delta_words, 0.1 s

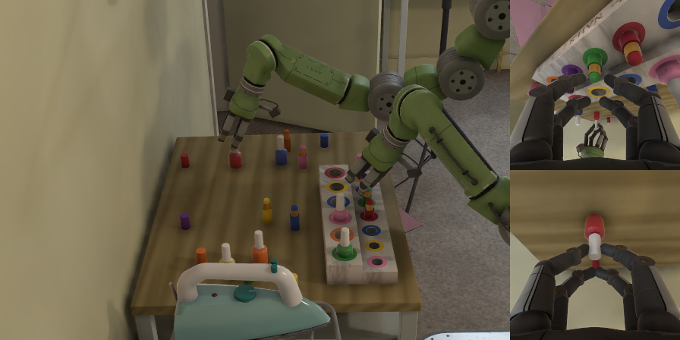R -115 868 1594, -42 90 3, -8 0 -100, 11, tips 18 -13 146, 18 14 146, -18 6 143, -18 -5 143. L 193 863 1361, -38 87 32, -65 0 -76, 24, tips 18 20 146, 18 -20 146, -18 -13 144, -18 14 145. Base. Camera 946, -3 52 86, 100 5 0

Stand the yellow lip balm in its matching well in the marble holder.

R right 1 up 1 close 11t500520490i500473485m500481489r500520488 L left 6 up 32 ccw 1 open 1t500501500i500499500m500495501r500505502 B500500500
